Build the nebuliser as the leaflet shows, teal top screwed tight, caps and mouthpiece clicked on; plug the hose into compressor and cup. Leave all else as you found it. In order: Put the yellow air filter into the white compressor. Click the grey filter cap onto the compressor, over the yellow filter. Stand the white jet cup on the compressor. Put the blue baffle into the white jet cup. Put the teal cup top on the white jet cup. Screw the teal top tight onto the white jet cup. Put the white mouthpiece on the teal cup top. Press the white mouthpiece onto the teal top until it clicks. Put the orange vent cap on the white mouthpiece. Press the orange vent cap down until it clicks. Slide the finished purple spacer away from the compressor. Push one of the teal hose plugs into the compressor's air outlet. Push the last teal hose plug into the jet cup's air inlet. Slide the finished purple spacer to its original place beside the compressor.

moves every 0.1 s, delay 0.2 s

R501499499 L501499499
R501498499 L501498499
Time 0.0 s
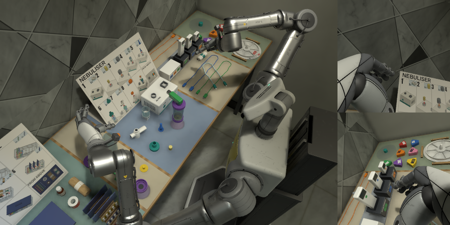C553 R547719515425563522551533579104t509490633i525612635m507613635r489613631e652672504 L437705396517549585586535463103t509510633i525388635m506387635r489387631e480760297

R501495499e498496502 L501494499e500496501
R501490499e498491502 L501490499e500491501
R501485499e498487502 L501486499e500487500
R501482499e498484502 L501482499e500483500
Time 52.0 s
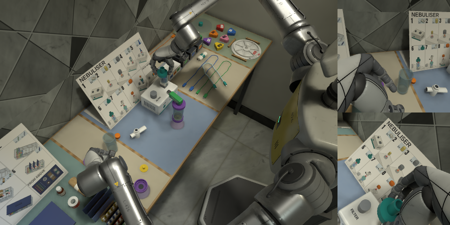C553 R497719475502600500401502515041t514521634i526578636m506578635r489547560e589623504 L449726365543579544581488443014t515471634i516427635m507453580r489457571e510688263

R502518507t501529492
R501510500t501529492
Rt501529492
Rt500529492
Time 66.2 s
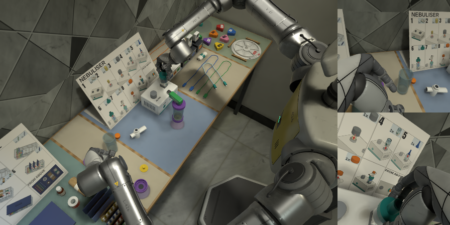C553 R499732480501600498470502595040t514521634i526579635m506578635r489545561e571637497 L449726365543579544581488443014t515471634i516427635m507453580r489457571e510688263

R502501500501554498500t502529492
R502501500501554498500t502529492
R502501500501549499500t502529492
R503501500501541499500t502529492i498485497
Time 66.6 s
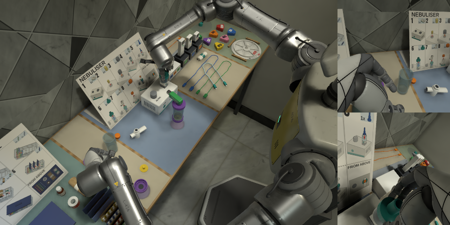C553 R499732480501600498549501587040t514521634i526579635m506578635r489547560e558646488 L449726365543579544581488443014t515471634i516427635m507453580r489457571e510688263

R503501500500527499500t502529492
R502501500500512500500t502529492
Rt502529492
R502501501500501500500t502529492
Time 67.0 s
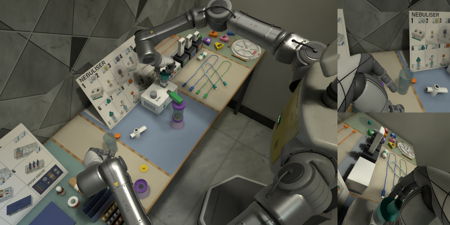C553 R499732480501600498580500560040t514521634i526579635m506578635r489547560e555651484 L449726365543579544581488443014t515471634i516427635m507453580r489457571e510688263

Rt502529492
Rt502529492
Rt501515497i499492498m500493498
R502500501t500499500i500499500m500499500
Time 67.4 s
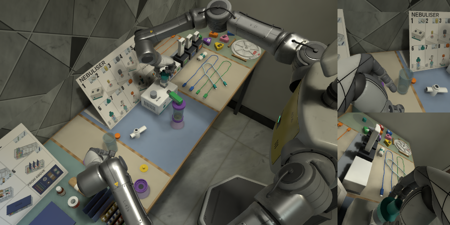C553 R499732479501600499581500559040t514521634i526579635m506578635r489547560e555651484 L449726365543579544581488443014t515471634i516427635m507453580r489457571e510688263

Ri500501500m500501500
R501499501
Rt500501500i500502500m500501500
Rt500501500m500501500
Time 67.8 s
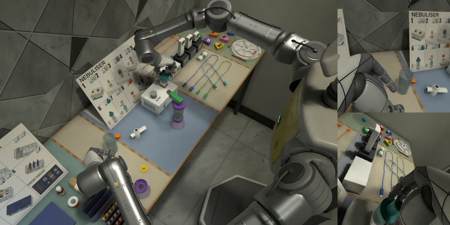C553 R499732480501600498581500559045t513519634i526580635m506579635r489547560e555651484 L449726365543579544581488443014t515471634i516427635m507453580r489457571e510688263

R502499500500495500500t499496500i500505500m500505500
R502499500500488500500t499493500i500508500m500509500r500498505
R501498500500476501500m500508500r500497507
R501498500499460501500r500497507
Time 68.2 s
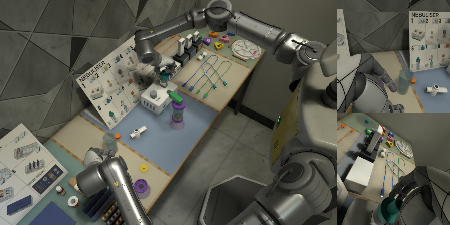C553 R499732480501600499572500569056t513514634i526587635m506586635r489545563e555650485 L449726365543579544581488443014t515471634i516427635m507453580r489457571e510688263

R502499501499450500500t500499500r500499506
R501499501500447501500
R501499500500446501500t500501500
R501499500499447501500r500500501
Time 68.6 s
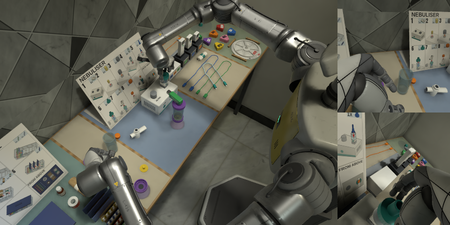C553 R499732480502600499505501600061t512512634i526589635m506589635r489543570e563642491 L449726365543579544581488443014t515471634i516427635m507453580r489457571e510688263

R501499500499447501500e533486522
R501499500499447501500
R501499500499447501500
R502499500498447501500e535495518
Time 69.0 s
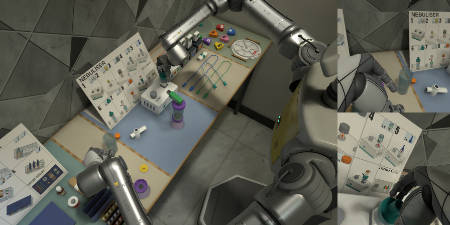C553 R499732479503600500431502572060t512513634i526589635m506589635r489543571e577635501 L449726365543579544581488443014t515471634i516427635m507453580r489457571e510689263

R502499500498452501500
R501498501498460502500
R500498501498474502500
R499498502499489502500
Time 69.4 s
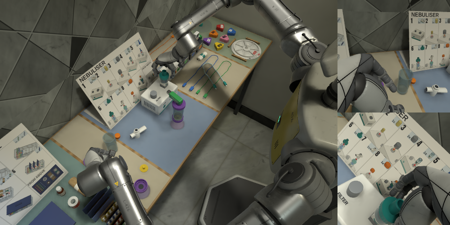C553 R499732479502600500401502513060t512513634i526589635m506589635r489543571e589633507 L449726365543579544581488443014t515471634i516427635m507453580r489457571e510689263

hold
hold
hold
Rt501503500i500496500m500497500
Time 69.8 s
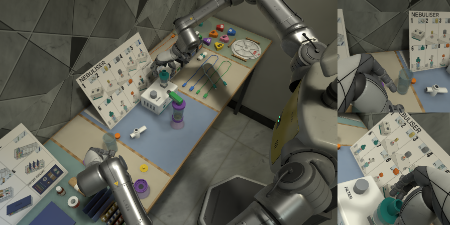C553 R499732480501600500400501508060t512513634i526589635m506589635r489543571e591634508 L449726365543579544581488443014t515471634i516427635m507453580r489457571e510689263

Rt501505500i500495500m500495500
Ri500495500
Rt501504500i500495500m501495500
Rt501504500i500495500m501495500
Rt501504500i500495500m500495500
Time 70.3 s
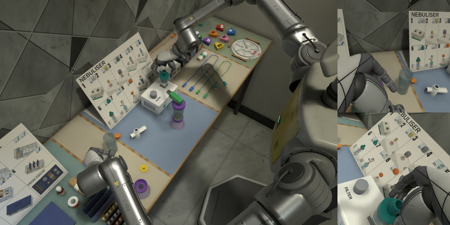C553 R499732480501600500400501508049t513518634i526583635m507583635r489543571e591634508 L449726365543579544581488443014t515471634i516427635m507453580r489457571e510689263

Rt501504500i500495500m500495500
Rt500501500i500499500m500499500
Rt501512498i499495499m500496498r500500499
Rt502523495i499491498m499491497r500500497
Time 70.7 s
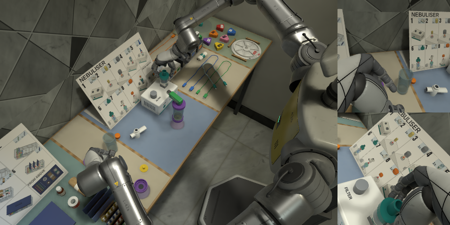C553 R499732480501600500400501508044t513519634i526579636m507579636r489543571e591634508 L449726365543579544581488443014t515471634i516427635m507453580r489457571e510689263

Rt502529493i498486497m499487496
R501499499t502528493r500500497
R501500499500504500500t502528493i498484497m500485496r500500497
R501501499500512499500t502528493r500500497
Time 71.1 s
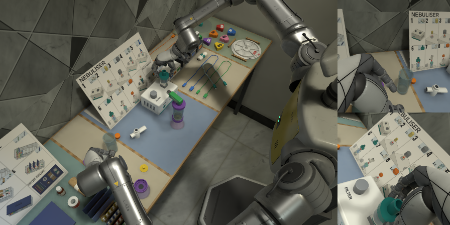C553 R499732480501600500400501508041t514522634i525579635m506579635r489543568e591634508 L449726365543579544581488443014t515471634i516427635m507453580r489457571e510689263

R502502498500525499500t502529493m500486496r500500497
R502502499500540499500t502529492r500501497
R501502500501551499500t502529492r500501497
R501502500501554499500t502529492
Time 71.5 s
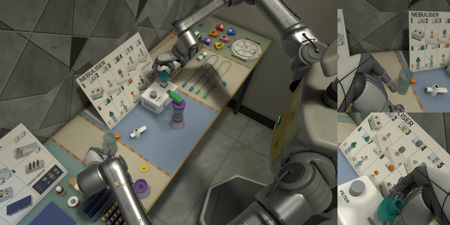C553 R499732480501600499406502535041t514521634i526578636m506578635r489543564e587634506 L449726365543579544581488443014t515471634i516427635m507453580r489457571e510689263

R502502499502554499500t502529492m500487496r500501498
R502502499502555498500t502529492
R502502499501555498500t502529492r500501499
R502502500501554498500t502529492r500502499
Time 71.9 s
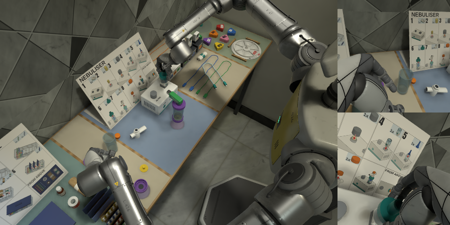C553 R499732480500600498460502592041t514521634i526578636m506578635r489545561e571639497 L449726365543579544581488443014t515471634i516427635m507453580r489457571e510689263

R502502500501554498500t501529492
R502502500500554499500t501529492
R502502500500549499500t501529492
R502502500500541499500t501529492e483518483
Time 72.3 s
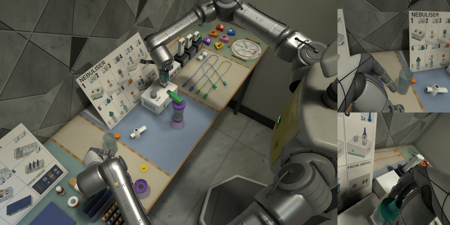C553 R499732480501600499540501592041t514521634i526578636m506578635r489547560e559647488 L449726365543579544581488443014t515471634i516427635m507453580r489457571e510689263

R502501500500528499500t501529492
R502501500500513500500t501529492
R502501500500504500500t501529492
Rt501529492
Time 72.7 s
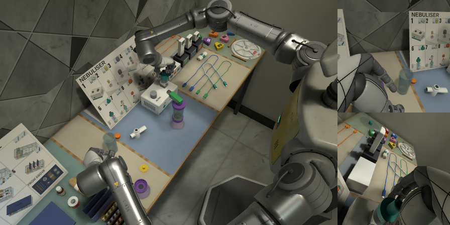C553 R499732480501600499580500560041t514521634i527578636m507578635r489547560e555652484 L449726365543579544581488443014t515471634i516427635m507453580r489457571e510688263

Rt501529492
Rt500515497i499493498m500493498 L503499504500498500500t499505500i500496500
Rt500499500i500499500m500499500 L506499512500495501500t499508500i500492500
Ri500501500m500501500 L510500524500491501500
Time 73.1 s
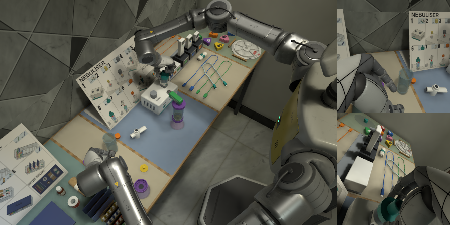C553 R499732480501600499580500560041t514521634i527578636m507578635r489547560e555652484 L449726365542579544582488444016t515472634i516427635m507453580r489457571e510689263

R502500500 L515500536501486502500
Rt500501500i499501500m500501500 L519500542501483502500
Rt500499500i499501500m500501500 L519498543502482503500
Rt499496500i500505500m500505500 L518500543502481503500
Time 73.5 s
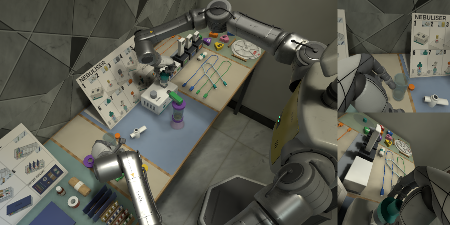C553 R499732480501600499580500559045t513518634i527580636m507580635r489547560e555652484 L454726379531580552591490461026t514479634i516420635m507453580r489457571e510696268

R501499499500499500500t499493500i499510500m500508500r500498505 L518504542501481502500
R501495499t499492500i499511500m500510500e496494496 L517509540501482502500
R501487499t499495500i499507500r500499506e496486495 L515517534500482503500
R502477502501499501500t500498500i500502500r500499506e501479499 L514525528500482503500
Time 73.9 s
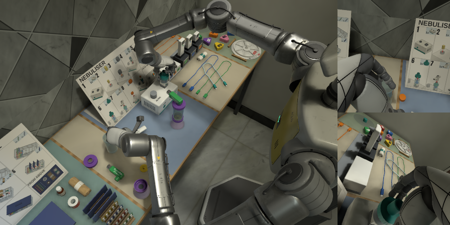C553 R499732479502600499580500560060t512512634i526589636m507588635r489545564e555651484 L461728398513579559599493487026t514479634i516420635m507453580r489457571e513711285

R503469506502498503500r500499505 L513533524500481503500
R505462513505496505500r500499504 L511537523500481503500
R509459521508493507500r500499502 L511541523500482503500e525527541
R510459526510491509500 L510536520499484502500e521519535
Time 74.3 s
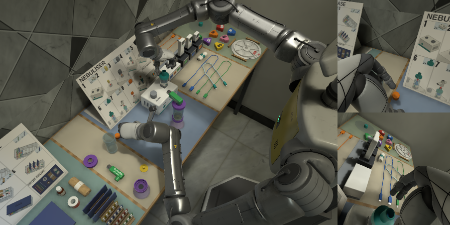C553 R500719483497600503578501563065t512510634i526591636m507591635r489544570e558640487 L465741409493579560599497515026t514479634i516419635m507453580r489457571e523726302

R510463528511490509500 L508526514499488502500e516512528
R511470532511491510500 L505516507500493501500
R512479539510491511500 L502507502
R514488544510491511500 L501501500500499500500
